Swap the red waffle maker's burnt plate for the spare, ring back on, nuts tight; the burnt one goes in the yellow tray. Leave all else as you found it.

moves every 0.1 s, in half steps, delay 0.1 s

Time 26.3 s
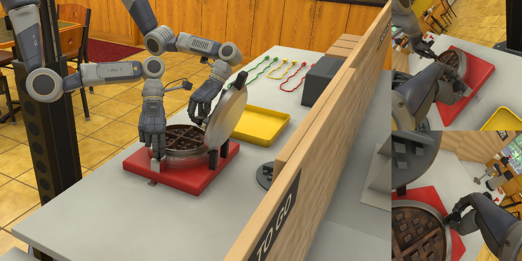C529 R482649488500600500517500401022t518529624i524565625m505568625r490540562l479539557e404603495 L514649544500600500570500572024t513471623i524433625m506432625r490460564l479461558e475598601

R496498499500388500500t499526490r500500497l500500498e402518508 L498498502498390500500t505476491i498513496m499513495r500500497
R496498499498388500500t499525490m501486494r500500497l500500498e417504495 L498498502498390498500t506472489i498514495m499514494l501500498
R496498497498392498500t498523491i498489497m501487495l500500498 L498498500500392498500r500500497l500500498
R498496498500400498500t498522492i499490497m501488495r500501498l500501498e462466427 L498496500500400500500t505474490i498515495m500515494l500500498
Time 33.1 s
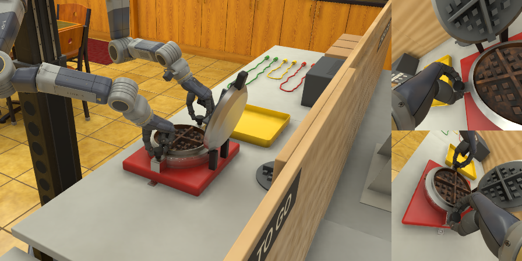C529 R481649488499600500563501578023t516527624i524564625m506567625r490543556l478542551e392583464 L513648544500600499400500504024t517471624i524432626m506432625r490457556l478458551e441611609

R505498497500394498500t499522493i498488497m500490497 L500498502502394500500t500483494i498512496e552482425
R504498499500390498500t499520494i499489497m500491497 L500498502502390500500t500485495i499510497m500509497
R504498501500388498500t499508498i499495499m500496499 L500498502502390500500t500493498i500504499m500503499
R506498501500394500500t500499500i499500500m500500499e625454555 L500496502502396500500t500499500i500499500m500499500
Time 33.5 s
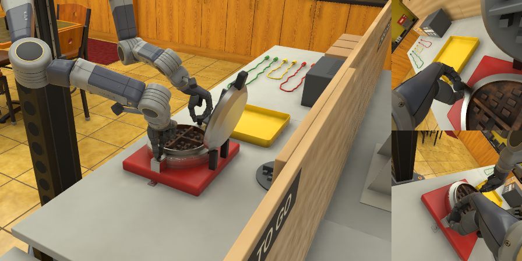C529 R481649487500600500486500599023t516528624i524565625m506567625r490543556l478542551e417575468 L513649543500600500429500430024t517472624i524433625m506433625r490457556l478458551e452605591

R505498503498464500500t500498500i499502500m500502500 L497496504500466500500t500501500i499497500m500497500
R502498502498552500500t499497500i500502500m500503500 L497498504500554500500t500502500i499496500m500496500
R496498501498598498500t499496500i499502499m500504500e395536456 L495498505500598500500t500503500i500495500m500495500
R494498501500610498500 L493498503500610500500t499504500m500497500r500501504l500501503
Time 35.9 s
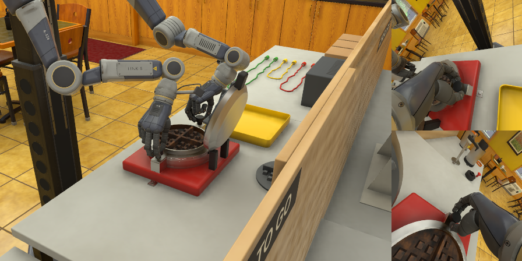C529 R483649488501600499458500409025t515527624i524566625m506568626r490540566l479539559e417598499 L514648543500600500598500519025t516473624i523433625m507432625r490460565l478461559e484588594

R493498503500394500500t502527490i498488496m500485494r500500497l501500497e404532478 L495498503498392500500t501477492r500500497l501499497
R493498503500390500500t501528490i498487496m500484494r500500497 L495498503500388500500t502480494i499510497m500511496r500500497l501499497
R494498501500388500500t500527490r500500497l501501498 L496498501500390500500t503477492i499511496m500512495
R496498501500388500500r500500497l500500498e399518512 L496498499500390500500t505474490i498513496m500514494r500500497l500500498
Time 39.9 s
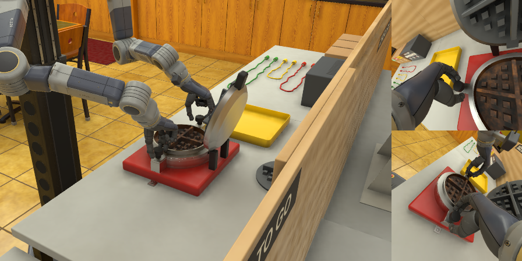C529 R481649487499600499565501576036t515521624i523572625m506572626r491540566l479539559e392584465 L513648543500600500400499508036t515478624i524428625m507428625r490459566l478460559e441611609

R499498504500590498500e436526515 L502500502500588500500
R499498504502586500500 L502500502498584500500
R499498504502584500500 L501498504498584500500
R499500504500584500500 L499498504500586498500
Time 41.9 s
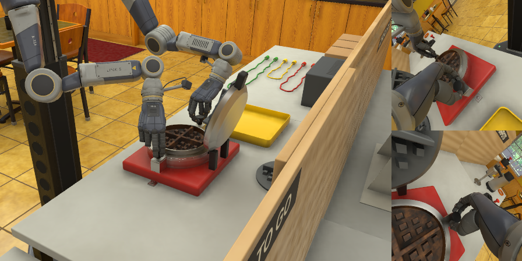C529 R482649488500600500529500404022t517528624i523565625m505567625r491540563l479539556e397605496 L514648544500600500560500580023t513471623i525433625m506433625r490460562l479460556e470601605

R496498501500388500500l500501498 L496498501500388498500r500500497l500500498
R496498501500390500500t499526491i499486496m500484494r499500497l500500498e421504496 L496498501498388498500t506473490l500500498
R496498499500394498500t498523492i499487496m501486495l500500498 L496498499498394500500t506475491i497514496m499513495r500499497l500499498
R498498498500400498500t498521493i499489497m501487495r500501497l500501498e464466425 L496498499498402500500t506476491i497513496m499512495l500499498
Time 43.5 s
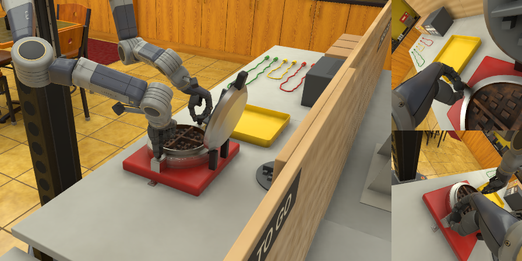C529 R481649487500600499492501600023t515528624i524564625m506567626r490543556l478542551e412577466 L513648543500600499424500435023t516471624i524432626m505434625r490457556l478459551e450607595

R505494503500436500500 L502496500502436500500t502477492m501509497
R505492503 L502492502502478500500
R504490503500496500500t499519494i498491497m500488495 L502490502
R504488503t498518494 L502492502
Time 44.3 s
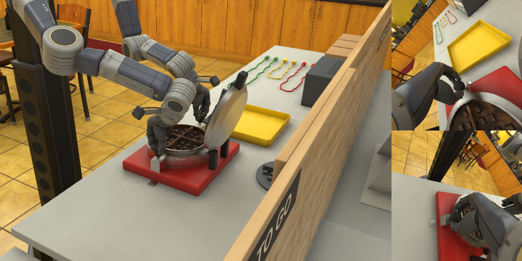C529 R482647487500600500454500589023t515527624i524564625m507567626r490543556l478542551e427571473 L513646543500600500455500411023t516471624i524432625m506434625r490457556l478459551e457601583

Rt499518494 Lt502479493i499512497m500509497
Rt499516495m500489495
Rt499514496i499493498m500489496 L497500504
Lt502480494
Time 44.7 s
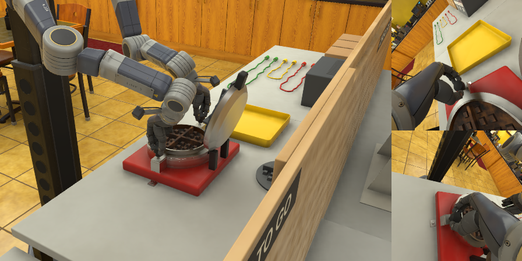C529 R482647487500600500454500589023t515528624i524564625m506567626r490543556l478542551e427571473 L513646543500600500455500411023t516471624i525432626m506434625r490457556l478459551e457601583

Lm500508497
Li498511497
hold
hold
R501486504 L497484505500502500500t502482494
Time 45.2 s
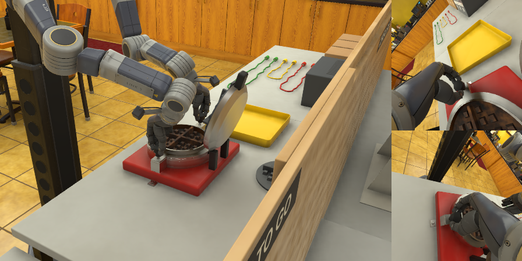C529 R482647487500600500454500589023t515527624i524564625m506567626r490543556l478542551e427571473 L513646543500600500455500411023t516471624i525432626m506433625r490457556l478459551e456601583

R499478504 L496472507500506500500
R493478503500506500500e485492485 L495480515498516500500
R483484503500512500500t500510498i499496499m500492497e474496476 L490494520500528500500t502481494
R475492503500518500500 L485500523500536500500t502480493i497512497
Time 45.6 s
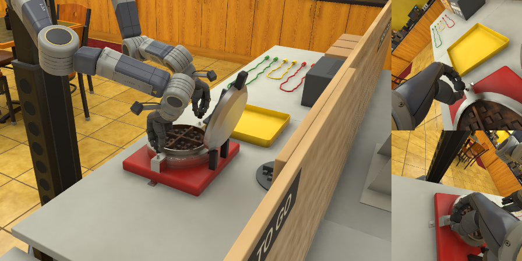C529 R481644488500600500457500590023t514527624i524564625m506567626r490543556l478542551e425570471 L512643545500600500447500415023t516471624i525432626m506434625r490457556l478459551e455603586

R469498502500522500500 L485502525500538500500
R467502501500522500500t501511497i499497499 L485502525500538500500
R467502501500524500500 L485502523500538498500
R467502501500524500500 L487502524500536498500
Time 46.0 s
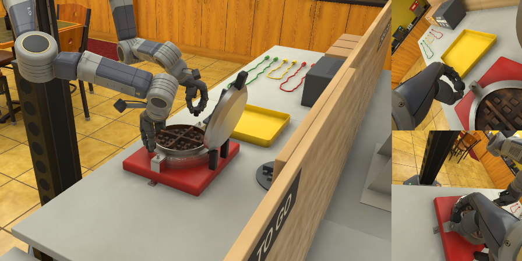C529 R474644488500600500474500597024t514526624i523564625m506567626r490543556l478542551e411574464 L509644551500600500422500437023t516471624i524432626m506434625r490457556l478459551e447609600

R467502501500524500500t501513497i499496499m500492497 L486504526500536500500
R467502501500524500500t501515496i499495499m500491497 L485502525500538500500
R467502501500522500500i499494498 L485502525500538500500
R467504501500522500500 L487502524498536500500
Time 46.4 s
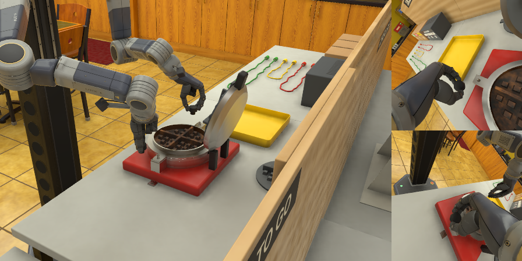C529 R467645487500600500492500600024t514527624i523564625m506567626r490543556l478542551e398578462 L506644556500600500408500462023t516471624i524432626m506434625r490457556l478459551e438611610

R467506501500524500500e447512497 L486504526498536500500
R463510502500524500500t502515496 L485504525500538500500
R461516502500524500500 L484506527500538500500
R457524501500524500500t502516495m500490496 L484512529500536500500
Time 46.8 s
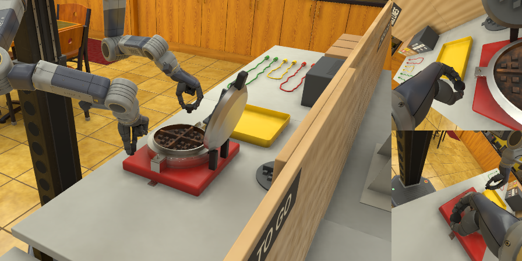C529 R460647487500600500508500600024t514527624i523564625m506567626r490543556l478542551e389581462 L503645561500600500401500486023t516471624i524432626m506434625r490457556l478459551e430611617

R455528501500524500500 L481520533500536498500
R453532500500522500500 L481526535500538498500
R453536500500522500500t501518495i499493498m500489496e440518524 L480530537500538500500
R455536501500522500500t501519495 L480532537500538502500
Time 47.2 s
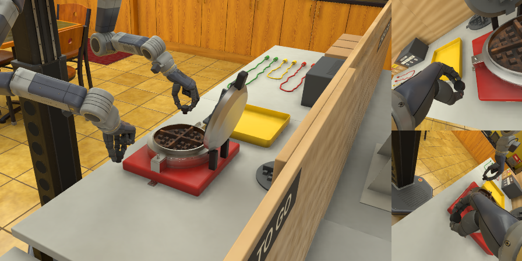C529 R449655487500600500528500596023t515527624i523564625m507567626r490543556l478542551e371587468 L499651569500600500402500518023t516471624i524432626m506434625r490457556l478459551e416608627

R459536502500520500500 L478532536498538500500e464482535
R473538503500512500500 L480530537498536500500e470480537
R487538503 L481532535500534500500
R496534501500502502500t502517495 L487544524500524500500
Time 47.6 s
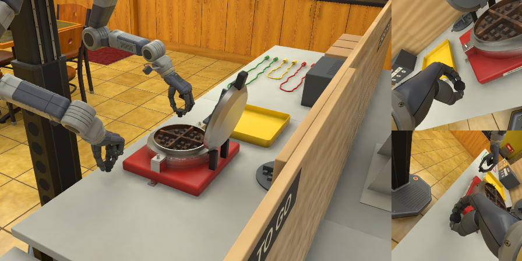C529 R443663487501600500537500593023t515527624i524564625m507567626r490543556l478542551e364591473 L495658576500600500410500544023t516471624i524432626m506434625r490457556l478459551e409604634

R498526502 L493552513500512500500
R500518500 L497544505
R500512500t501512497i499496499m499493498 L497530504500502500500t501484495i499510497m500507498
R500506502t500504499i500498499m500497499 L498514502t500495498i500503499m500502499
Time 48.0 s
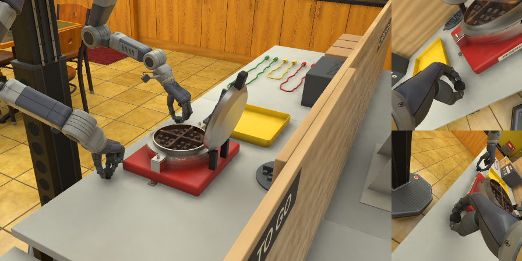C529 R443668487500600500538500593024t515527624i524564625m506567626r490543556l478542551e366592474 L494668578500600500413500549023t516471624i524432626m506434625r490457556l478459551e408603635

R498504502t500499500i500501500m500501500 L498504500t500501500i500499500m500499500
Rt500498500i500502500m501502500 Lt500502500i499497500m500498500
Rt500497500i500503500m500503500 L500502502t500503500i499496500m500497500
R500500502t500496500i500504500m500504500 Lt500503500i500496500m500496500
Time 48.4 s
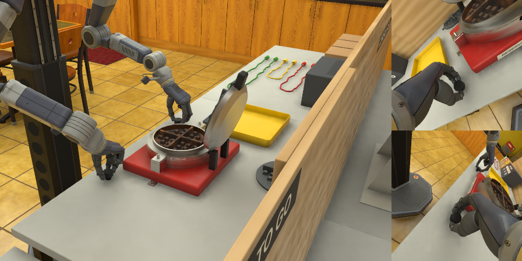C529 R443669487500600500538500593029t515524624i524566625m507569626r490543556l478542551e366592474 L494668578500600500413500550029t515474624i524429626m506431625r490457556l478459551e409604635

Rt500493500i500508500m500507499r500498504l500500503 Lt500507500i500495500m500493500r500500503l500500503
Rt500495500m500505499r500499503l500499503 Li500497500r500501504l500501503
Ri500505500r500498507l501498506 Lt500505501r500502507l501502506
Rl501499503 L498498502
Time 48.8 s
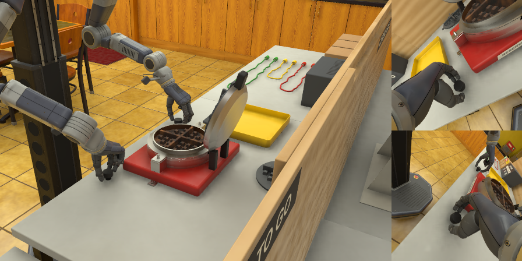C529 R443669487500600500538500593042t515518624i524574625m507576625r490541560l478540555e366592474 L494668578500600500413500550041t515480624i524424626m506425625r490459561l478460555e409604635

R500488502r500500504l500500503 L498482502r500499503l500500503
R500474502t500503500i500499500m500498500r500500503l500499503 L500462500t500496500i500503500m500502500r500500503l500500503
R500454500500502500500t500512500i500490500m500489500 L499440494500508500500t500488500i500512500m500511500
R505438503500504500500i500489500m500488500 L499426484500518500500t500487500i500513500m500512500
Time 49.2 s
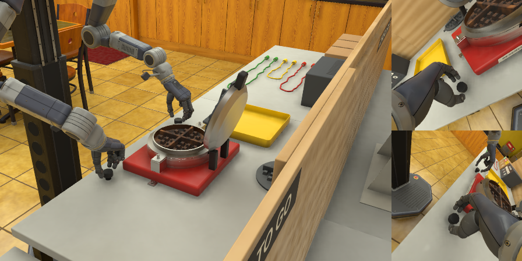C529 R443663487500600500538500592035t515522624i524572625m507572625r490540566l478539559e364591473 L494660577500600500414500552033t515477625i524429626m506428625r490459566l479461559e408603636

R516432510500512500500t500510500i500489500m500490500e489484485 L501432474500528500500t500494499i500503499m500506499
R531434519500522500500t501509498i499496499m499496498r500500499e494488489 L503444466500536500500t501482494i499510497m500508497r500500499l500500498
R540442523500528500500t500499500i500499500m500498500r501500500 L503454464500538500500t500499500i500502500m500501500r500501500l501500500
R544450523500528500500t500503499i499498500m500497499r501500500 L504458462500538500500t501485495i499510498m500508498r500500499l500500499
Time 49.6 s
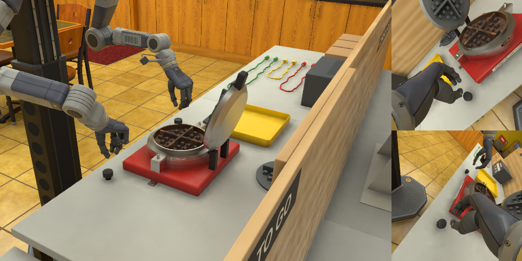C529 R448650490500600500549500587014t515533623i523562624m506562624r490540565l478539559e363589471 L494649571500600500427500569008t516462622i523439624m506438624r490459565l478461559e412605634

R548462526500528498500t502520493i498489497m499489496r500500498l501501498 L502466460500538500500t504473486i498516494m499515493r500500497l500500497
R552472527500528498500t500500501i500501500m500501500r499500500l501500500 L502478453500538500500t500504502i500499501m500499501r500500501l500500501
R555484530500528500500t501509497i500495499m500495499r499500499l500500499 L502490449500536500500t499515506i501494503r500500502l500500501
R561492531500530500500t499489504i501505502m501505503r500500502l500500501 L505496446500536500500i500494502m501493504
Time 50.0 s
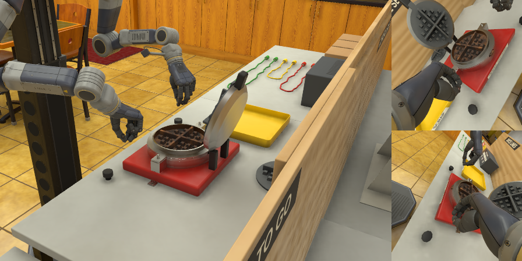C529 R459643495500600500566500575003t516540622i523559624m506558623r490540565l479539559e367590471 L495642561500600500450500587000t516457621i523443624m506443623r490460565l479461559e421609626

R563498531500530500500r500500501 L506498444500538500500l500500501
R563500531500528500500 L504498444498538500500
R557504532500526498500e543512507 L504498444498538500500
R550508527498524498500t500499500 L503500446500536500500
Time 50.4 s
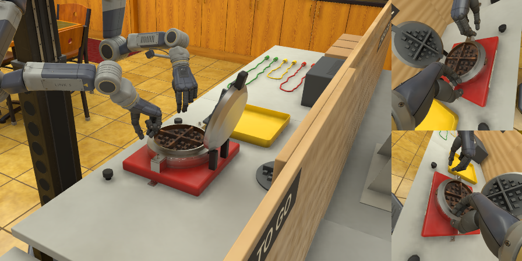C529 R475643503500600500582500557014t515532625i523561625m507561625r490540566l479539559e379594473 L497642546500600500481500598014t515467625i523438626m506439625r490460566l478461560e432611612

R531520517498516498500 L502510453500532500500
R511532508 L501522464500524500500
R500530502 L500530480500514500500
R498524502500500500500t500503500i500498500m500497500 L499532494t500496500i500503500m500503500
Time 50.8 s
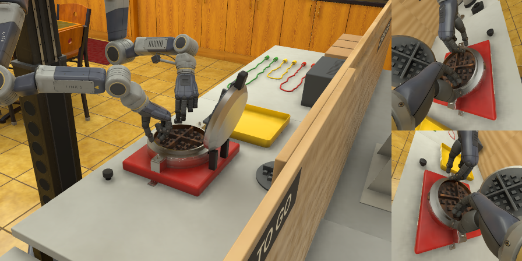C529 R479649504500600500586500551014t515532624i523562625m507561625r490540566l479539559e381596476 L497647538500600501499499600014t515467625i523438626m506439625r490460566l478461560e438611604

R498520502t500505500i500495500m500495500 L498530502t500493500i500506500m500505500
R497516504t500505500m500495500 L497526504i500506500m500505500
R498510502t500505500i500495500m500495500 L500516502t500494500i500506500m500505500
Rt500505500i500495500m500495500 Lt500495500m500505500
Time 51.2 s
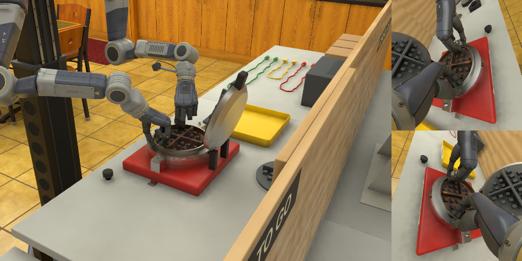C529 R479652505500600500586500551005t515536625i523557625m507556625r490540566l479539559e381597477 L497652538500600500499500600003t515461625i524443626m506443626r490460566l478461560e437611605

Rt500500499i500495500m500495500 L500500502t500493497i499505498m500503498
Rt500507498i500497499m499496498 Lt503472486i497514493m499512492r500500498l501500498
Rt503528487i497488494m498487492r500500498l500500498 Lt506456471i494523487m498520486r500500497
Rt506545473i495480489m498479486r500500497 Lt508451463i493527484m497524484r500500497l501500497
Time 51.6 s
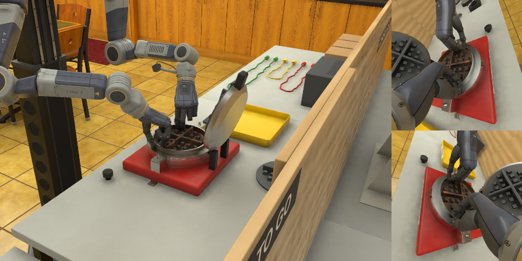C529 R479652505500600500586500551000t515539624i523553625m506553626r490540565l479539559e382597477 L497652538500600500499500600000t516458624i525445625m507446624r490460565l479461558e437611605

Rt509550464i494476485m498475482r500500497l501500497 Lt508452465i493527485r500500497
Rt509548465r500500497 Lr500500497l501500497
Rt508548465i494476486r500500497l501501498 Lr500500497
Rr500500497l501501498
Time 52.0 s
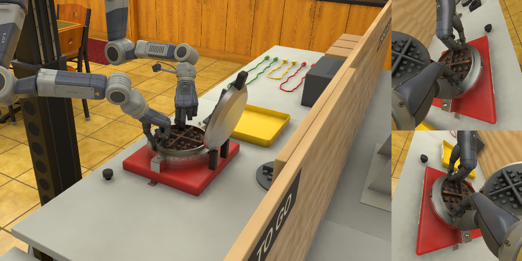C529 R479653504500600500586500551000t516541624i524553625m506553625r490540561l479540556e381597477 L497652538500600500499500600000t516458624i523445625m507446624r490460561l479461555e437611605

Rr500500497l500500498 Lr500500497l500500498
Rr500501497l500500498 L498496500
hold
Rr500501498l500501498 Lr500499498l500499498
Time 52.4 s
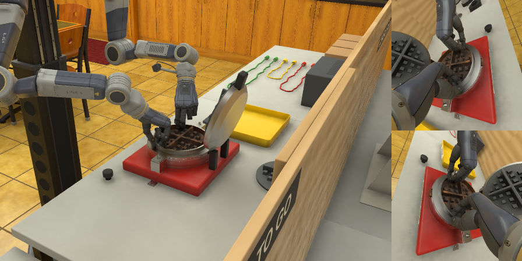C529 R479653504500600500586500551000t516540624i524553625m506553625r490540558l479540553e381597477 L497652538500600500499500600000t516458624i523446625m507446624r491460558l479461553e437611605

hold
hold
R499486504r500501499l500501499 L500484500r499499499l500499499
R499472504 L498470500
R497462504 L496462501
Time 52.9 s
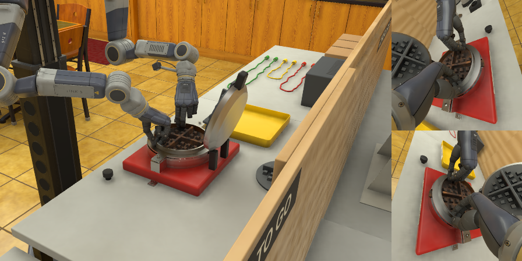C529 R479650504500600500586500551000t516540624i524553625m506553625r490542556l478542551e381596477 L497649538500600500499500600000t516458624i523446625m507446624r490459556l478459551e437611605

R491458504t507548466r499502499 L491458502r500498499l500499500
R481454504 L479454502
R468454497e474488488 L466454495
R446466473e451486490 L447468471
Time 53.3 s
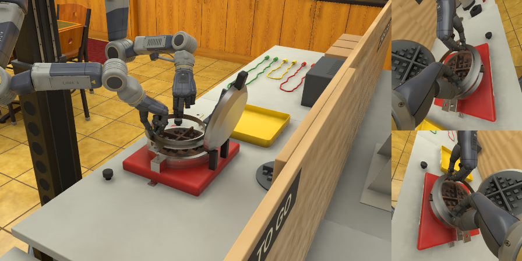C529 R475641504500600500586500551000t516540624i524553625m506553625r490543556l478542551e378595475 L494640537500600500499500600000t515458624i523446625m507446624r490457556l478458551e437611605

R432482445e429486496 L430482443
R428496424e429484498 L426494423
R434502413e435480497 L432500412
R440506408e448478495 L440504406
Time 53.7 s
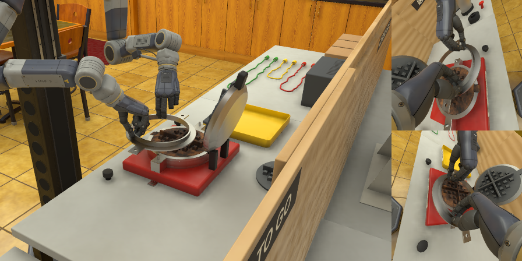C529 R462639491500600500586500550000t516540624i523553625m506553625r490543556l478542551e366592474 L481638524500600501499499600000t516458624i523446625m506446624r490457556l478458551e436611606

R444506405e458478495 L444506405
R446506405e466480495 L444506405
R446506407e473480494 L444506405
R444506407e481482492 L444506407
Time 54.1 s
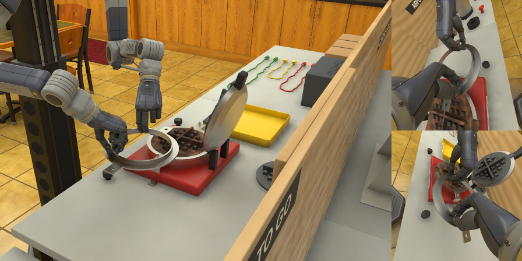C529 R449641467500600500586500550000t515540624i523553625m506553625r490543556l478542551e354587474 L467640500499600501499499600000t515458624i523446625m506446624r490457556l478458551e439609593

R444506407e488482489 L444506407
R446508405e495482487 L444506405
R449514410e501484484 L447512409
R460542428e513496488 L458540428
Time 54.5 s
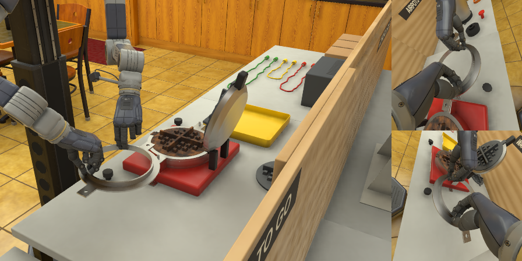C529 R437643446500600500586500550000t515540624i523553625m506553625r490543556l478542551e352583471 L455643479500600501499499600000t515458624i523446625m506446624r490457556l478458551e439603579

R471570451e526510495 L471570451
R486584477e532520503 L484584476
R497586495e536524505 L495584495
R501570504e530520504 L499568504
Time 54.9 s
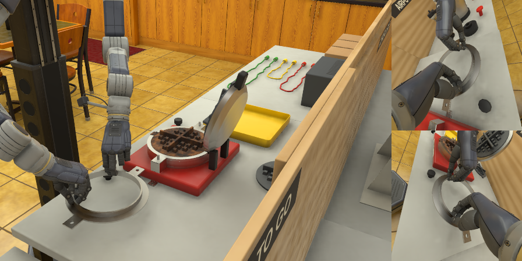C529 R433661438500600501586500551000t515540624i523553625m506553625r490543556l478542551e358587471 L451660471499600501499499600000t516458624i523446625m506446624r490457556l478458551e439600573

R501550506e524514503 L501548506
R499534504 L499532504
R499524504t505538478i495481491m498480487 L500522502t505461476i496521489m498518489
Rt501514494i498493497m499493496 Lt501485494i499507497m499506497
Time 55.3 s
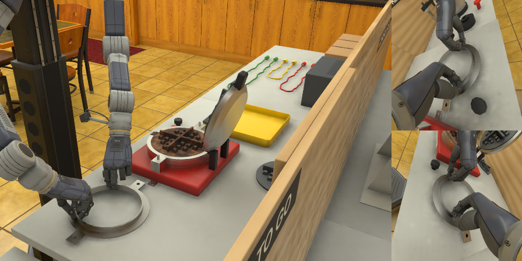C529 R433670438500600500586500551000t516540624i524553625m506553625r490543556l478542551e362589472 L451669472500600501499499600000t515458624i523446625m507446624r490457556l478458551e440599572

R500498502t500499500i500501500m500501500 L500498502t500501500i500499500m500499500
Rt500498500i500502500m500502500 L500494502t500502500i501498500m500498500
Rt500498500i500503500m500503500 Lt500502500i500497500m500497500
Rt500497500i500504500m500504500 Lt500503499i500496500m500496500
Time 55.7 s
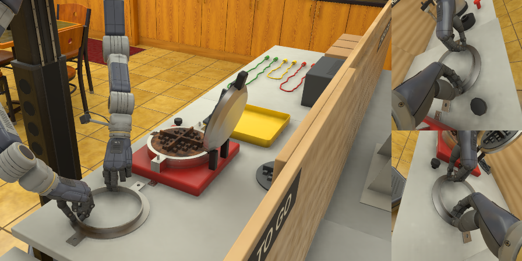C529 R433670438500600500586500551003t516537624i524555625m506555625r490543556l478542551e362589472 L451669471500600500499500600003t515461624i523443625m506444625r490457556l478458551e440599572

Rt499494500i500507500m500507500r500498504l501498504 Lt500509499i500493500m500493500r500502504l501502503
Rt499495500i500505500l500499503 Lt500507500i500496500m500496500l500501503
Rr500498506l501498505 Lr500502507l501502505
Rl500500503 L501500506l500501503
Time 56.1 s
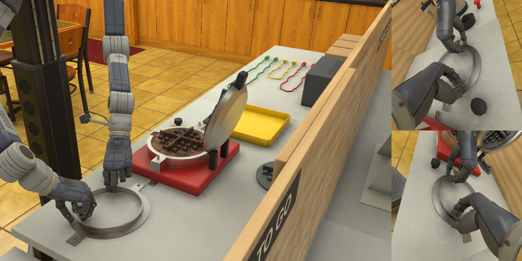C529 R433670438500600500586500551015t515532624i524561625m506562625r490541559l478540554e362589472 L451669471500600500499500600016t515469624i523438625m506438625r490459559l478459554e440599572

R499498504r500500504l500500503 Lr500500504
Ri500501500r500500502l500500502 Lr500500502l500500502
Rr500500502 Lr500500502
Rr500500502l501500501 Lr500500502
Rl501500501 Ll500500502
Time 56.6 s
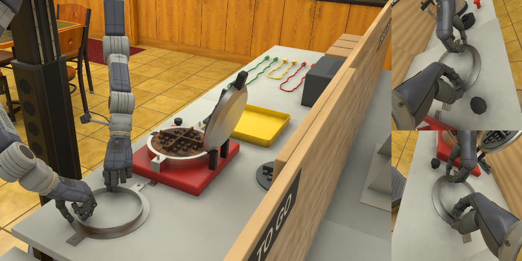C529 R433670439500600500586500551016t515531624i524562625m506562625r490541565l478540558e362589472 L451669472500600500499500600017t515469624i523438625m506438625r490460565l478460558e440599572

L500488502
R500496502r500499501 L499468504
R500492502l500499501 L505442507t500507500i500493500m500492500
R500490502 L518418512l501501500
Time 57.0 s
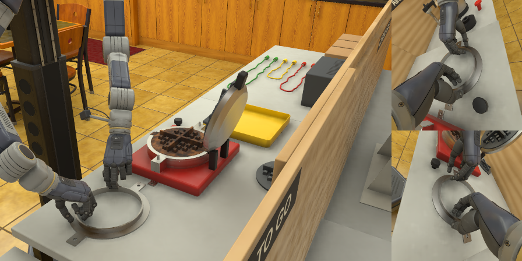C529 R433669438500600500586500551016t515531624i524562625m506562625r490540566l479539559e362589472 L451665472500600500499500600017t515470624i523437625m506437625r490460566l478460559e439599573

R497488504 L539412520
R499486504 L559418531
R500486502 L571432541500498500500
R500484502 L575446550500496500500e509508516
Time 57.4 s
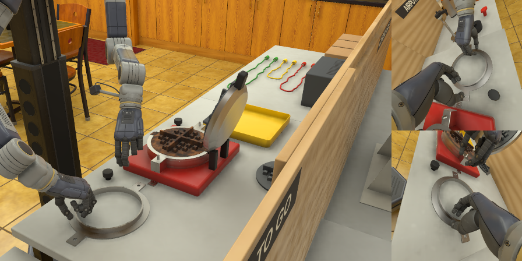C529 R433667439500600500586500551016t515531624i524562625m506562625r490540566l478539560e361589472 L461647477500600500499500600031t515476624i523431625m506430625r490460566l479461559e441602577

R500482502 L574464564500492500500e505512526
R497480504 L572484576500486500500
R497482504 L570496584502482500500
R499482504 L568502586502482500500
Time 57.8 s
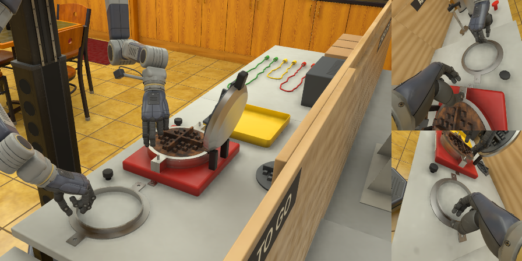C529 R433663438500600500586500551016t515531624i524562625m506562625r490540566l478539560e359588472 L478640491500600500491500600031t515476624i523431625m506430625r490460566l479461559e443605584

R500484502 L567504581500484500500
R500484502 L565504579500484500500
R500486502 L555504569500486500500
R500488502 L542508554500488500500
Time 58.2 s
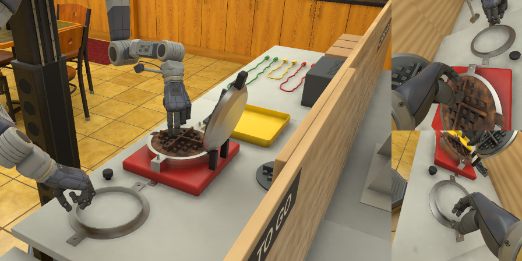C529 R433660439500600500586500551016t515531624i524562625m506562625r490540566l478539560e358587472 L494641510500600499477501597031t515476624i523431625m506430625r490460566l479461559e442608594

R500488502 L527514536
R500488502 L512520519502496498500
R500490502 L503528507
R500492502 L500530502500500500500
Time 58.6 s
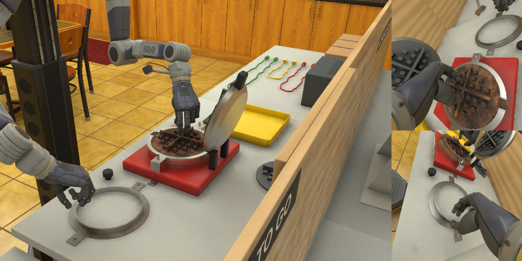C529 R433658438500600500586500551016t515531624i524562625m506562625r490540566l478539560e357587472 L498646515500600500473500596031t515476624i523431625m506430625r490460566l479461559e442609596

R500494502 L500530502
R499494504 L500526502
L497518504
L497508504
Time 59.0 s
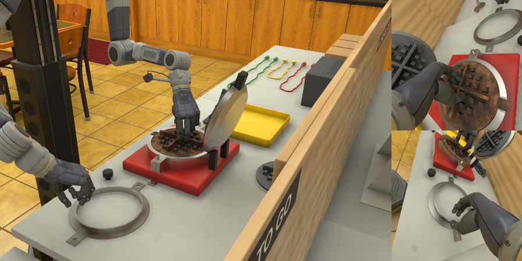C529 R433657439500600500586500551016t515531624i524562625m506562625r490540566l478539560e357587472 L498651515500600500473500596031t515476624i523431625m506430625r490460566l479461559e441609597

R500498502
hold
Lt500496500i500505500m500504500
hold
Li500505500m500504500
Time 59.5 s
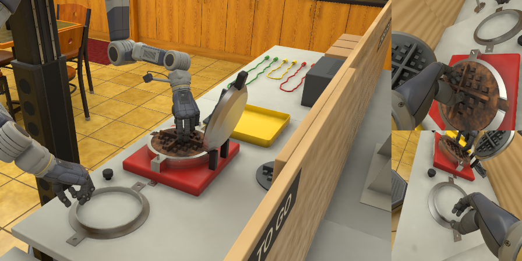C529 R433657439500600500586500551016t515531624i524562625m506562625r490540566l478539560e357587471 L498651515500600500473500596027t515475624i523433626m506432625r490460566l479461559e441609597

Lt500496500i500501500m500499500
Lt500496500
Lt500496499i500503499m500503499
Lt502483495i499511497m499510497r500500498l500499498
Lt503472489i498517494m499515494r500500497
